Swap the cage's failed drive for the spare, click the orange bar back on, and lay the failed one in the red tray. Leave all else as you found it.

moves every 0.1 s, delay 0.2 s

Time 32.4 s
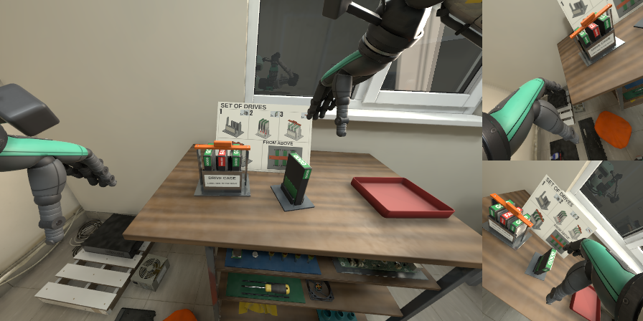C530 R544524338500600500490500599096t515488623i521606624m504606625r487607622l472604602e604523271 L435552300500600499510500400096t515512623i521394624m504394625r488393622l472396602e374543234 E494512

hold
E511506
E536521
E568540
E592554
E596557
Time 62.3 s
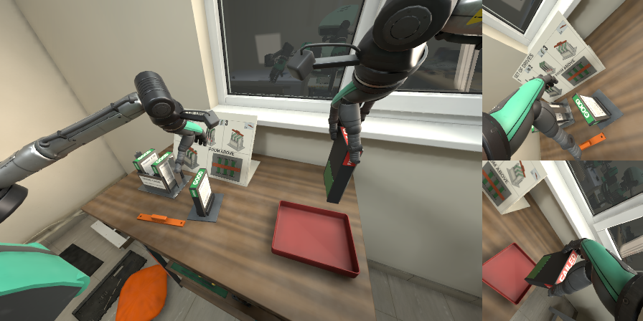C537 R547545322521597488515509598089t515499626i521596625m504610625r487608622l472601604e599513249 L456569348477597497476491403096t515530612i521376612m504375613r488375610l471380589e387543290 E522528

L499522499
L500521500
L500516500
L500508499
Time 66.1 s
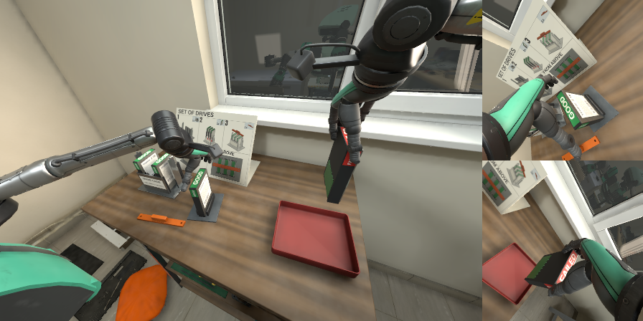C537 R547545322520597488515509598089t515499626i521596625m504610625r487608622l472601604e599513249 L456588348476597497473490404096t515530612i521376612m504375613r488375610l471380589e385545287 E522528

L500510500
hold
hold
hold
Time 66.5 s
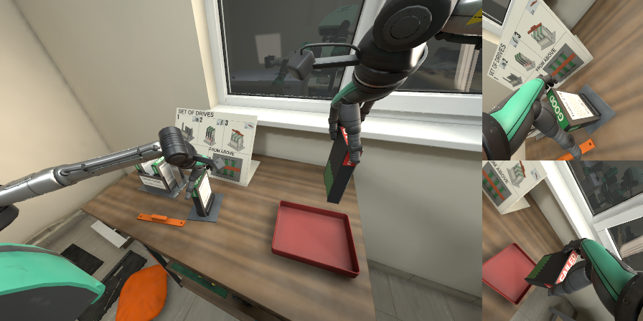C537 R547545322521597488515509598089t515499626i521596625m504610625r487608622l472601604e599513249 L456596348476597497473490404096t515530612i521376612m504375613r488375610l471380589e385546287 E522528

Lt500496503i500505504m500505504r500507505l501505505
Lt500492506i500511508m500511508r500512508l501510509
Lt500490506i500512508m500512508r500513509l501511510
Lt500492505i500512508m500512508r500512507l500511509
Lt500494503i500512506m500512505r500512504l500509506
Lt500496502i500512504m500512503r500513502l500510506
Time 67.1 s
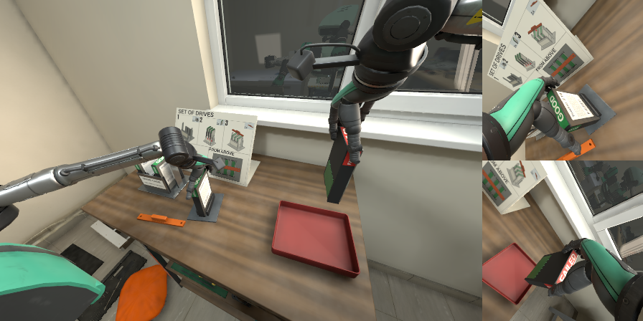C537 R547545322521597488515509598089t515499626i521596625m504610625r487608622l472601604e599513249 L456596348476597497473490404096t515524617i521385619m504384620r488385617l472388597e385546287 E522528

Lt500495503i500513502m500501500r500510501l500508505
Lt500493504i500497499m500498500r500501501
L499500498t500491504l501506503
Lt500488503l500505502
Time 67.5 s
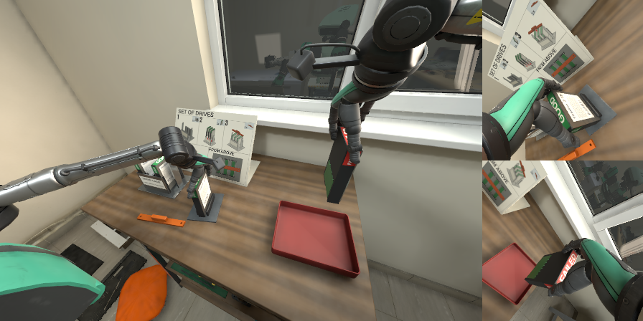C537 R547545322520597488515509598089t515499626i521596625m504610625r487608622l472601604e599513249 L456595348476597497473490404096t515517620i521400625m504395624r487399621l472400605e385546286 E522528

Lt500492502i499511502m500503500l500497499
Lt500477504i499522504m500509501r500505501
Lt500462502i499529503m500516502r501509502
Lt501456501m500517502r501511502
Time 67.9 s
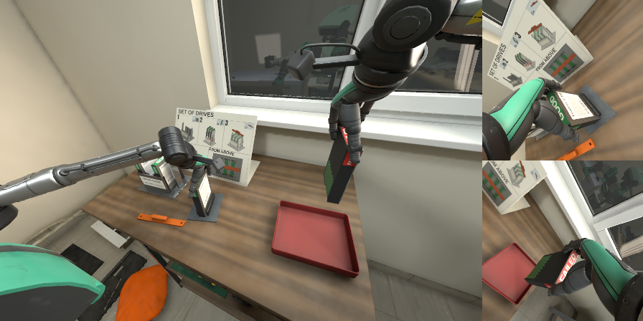C537 R547545322521597488515509598089t515499626i521596625m504610625r487608622l472601604e599513249 L456595348476597497472490404096t515509624i521395624m504391624r487394621l472406608e385546287 E522528

Lt501455500i499515499m501523502r501512502
Lt501457499i498508498m502526501r502514503l500503502
Lt500458499i498506499m502527501r503515503
Li498504499r503516503
